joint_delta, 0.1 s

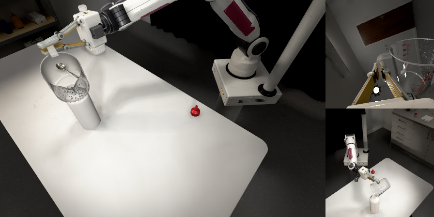R joints -11 41 69 -62 -45 154, 801 331 408, 64 76 7, -6 14 -99, 7. Camera 500 797 691, -2 -63 -78, -100 5 -1

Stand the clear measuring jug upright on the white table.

R504504498508493507493
